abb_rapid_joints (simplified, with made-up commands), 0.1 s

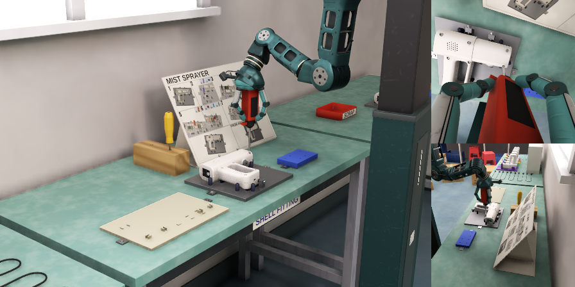R joints 19 -2 115 40 -104 108, 369 -30 188, 0 -2 -100, -41 -91 2, 38, tips 0 -22 150, 26 15 151, -25 15 151. Torso joints 820. Base. Camera -481 1586 674, 49 -82 -30, -86 -52 0
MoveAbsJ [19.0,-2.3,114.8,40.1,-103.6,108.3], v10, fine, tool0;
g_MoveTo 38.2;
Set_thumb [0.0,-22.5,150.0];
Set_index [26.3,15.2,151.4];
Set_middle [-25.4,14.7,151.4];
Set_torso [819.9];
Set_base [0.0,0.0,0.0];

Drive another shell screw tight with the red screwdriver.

MoveAbsJ [19.1,-2.7,113.3,39.8,-102.4,107.1], v60, fine, tool0;
g_MoveTo 23.2;
Set_thumb [0.0,1.9,136.5];
Set_index [-10.8,-5.9,128.2];
Set_middle [11.6,-6.3,127.5];
Set_base [-0.1,0.0,0.0];
